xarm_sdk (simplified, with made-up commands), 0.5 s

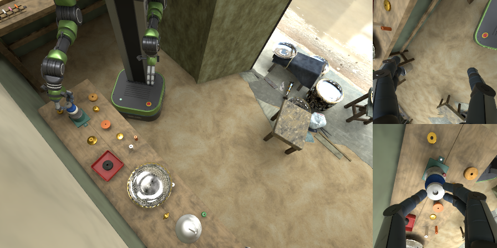R 617 -153 184, 0 0 -100, -99 13 0, 30, tips 0 -24 145, 12 23 146, -12 23 146. L 329 246 157, 43 4 -90, -90 -9 -43, 126, tips 0 75 145, 12 -74 147, -12 -74 147. Base. Camera 1081 471 1226, -41 2 -91, -14 99 9
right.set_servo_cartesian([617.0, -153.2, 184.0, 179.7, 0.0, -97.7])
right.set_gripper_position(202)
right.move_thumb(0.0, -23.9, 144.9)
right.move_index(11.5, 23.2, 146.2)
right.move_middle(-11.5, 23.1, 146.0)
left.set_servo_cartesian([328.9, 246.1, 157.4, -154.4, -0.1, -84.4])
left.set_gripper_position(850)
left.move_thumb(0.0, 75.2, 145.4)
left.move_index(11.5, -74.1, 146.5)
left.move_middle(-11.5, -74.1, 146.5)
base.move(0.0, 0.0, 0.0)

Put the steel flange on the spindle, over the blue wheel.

right.set_servo_cartesian([616.9, -153.3, 167.7, 179.8, -0.1, -97.7])
right.set_gripper_position(101)
right.move_thumb(0.0, -15.7, 142.6)
right.move_index(11.5, 15.6, 144.3)
right.move_middle(-11.5, 16.3, 144.2)
left.set_servo_cartesian([328.8, 246.2, 157.4, -154.4, -0.1, -84.4])
base.move(0.0, 0.1, 0.0)
